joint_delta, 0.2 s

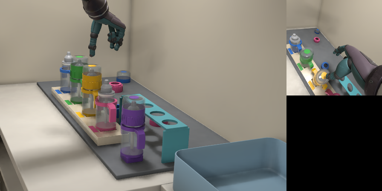R joints 63 35 67 89 -1 43 -34, 584 -29 1033, 0 20 -98, 89 46 9, 80, tips 15 -1 124, 24 94 126, 6 95 125, -10 40 65, -21 39 58. Torso joints 599. Base. Camera 102 -1340 1315, 41 87 -29, 91 -41 4

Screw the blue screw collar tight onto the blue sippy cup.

R442570499428462549424499t500500500i500500500m500500500r500500500l500500501 B500500500
